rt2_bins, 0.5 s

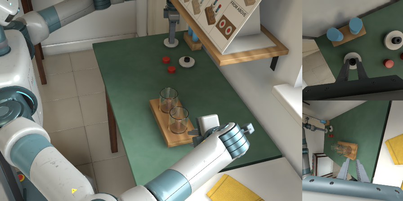R 581 -344 943, 0 71 -71, 1 -71 -71, 26. L 764 400 829, 0 0 -100, -23 -97 0, 25. Base. Camera 251 -992 1720, 21 72 -66, 96 -27 1

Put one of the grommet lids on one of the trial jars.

0 128 128 128 128 128 128 204 116 127 153 128 128 128 253 128 128 128
